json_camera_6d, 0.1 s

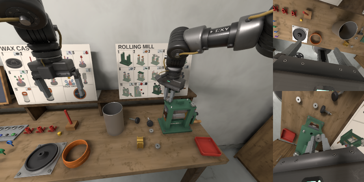R 167 38 537, 0 86 52, -67 -38 64, 21. L -268 8 382, 0 86 52, 100 -5 8, 110. Base. Camera 497, 0 -86 -52
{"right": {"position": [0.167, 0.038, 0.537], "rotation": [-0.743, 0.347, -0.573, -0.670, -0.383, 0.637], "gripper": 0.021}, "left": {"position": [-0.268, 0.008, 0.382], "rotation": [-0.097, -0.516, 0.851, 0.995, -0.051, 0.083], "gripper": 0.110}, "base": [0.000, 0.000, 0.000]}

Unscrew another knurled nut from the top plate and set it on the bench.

{"right": {"position": [0.166, 0.038, 0.538], "rotation": [-0.251, 0.502, -0.828, -0.968, -0.128, 0.216], "gripper": 0.012}, "left": {"position": [-0.268, 0.008, 0.382], "rotation": [-0.097, -0.515, 0.851, 0.995, -0.051, 0.083], "gripper": 0.110}, "base": [0.000, 0.000, 0.000]}
